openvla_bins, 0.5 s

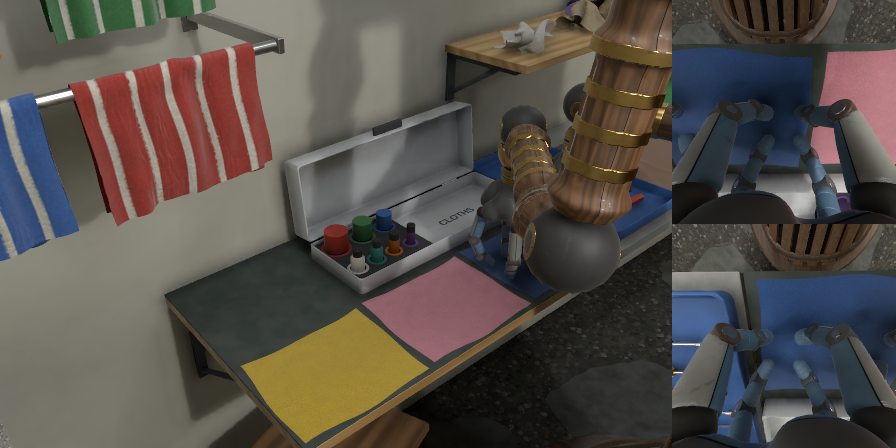R 488 13 1365, 5 85 52, -99 -3 14, 49, tips 0 -35 179, 34 0 178, 0 34 178, -34 0 178. L 344 72 1278, 5 86 51, -14 51 -85, 50, tips 0 35 179, 34 0 179, 0 -35 179, -34 0 179. Base. Camera 1541, -5 -85 -52

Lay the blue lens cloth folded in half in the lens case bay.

128 131 129 128 128 128 64 128 128 128 128 128 128 128 128 128 128 128 128 128 129 129 128 128 128 65 128 128 128 128 128 128 128 128 128 128 128 128 128 128 128
